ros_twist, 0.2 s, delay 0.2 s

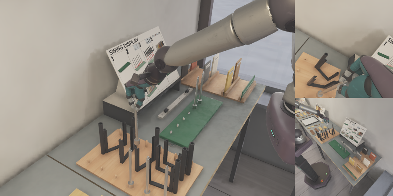R 589 15 251, 1 1 -100, 85 -52 0, 0, tips 15 37 124, 17 57 126, 7 45 63, -10 43 56, -22 42 51. Base. Camera 393 773 773, 17 -83 -53, -98 -21 1

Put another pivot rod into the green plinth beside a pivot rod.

twist: {linear: {x: -0.078, y: -0.187, z: 0.077}, angular: {x: 0.04, y: 0.10, z: 0.70}}
gripper: {position: 0.000}
thumb: {thumb_x: 0.006, thumb_y: -0.001, thumb_z: 0.000}
index: {index_x: 0.000, index_y: 0.000, index_z: 0.000}
middle: {middle_x: 0.000, middle_y: 0.000, middle_z: 0.000}
ring: {ring_x: 0.000, ring_y: 0.000, ring_z: 0.000}
little: {little_x: 0.000, little_y: 0.000, little_z: 0.000}
cmd_vel: {linear: {x: 0.000, y: 0.000}, angular: {z: 0.00}}
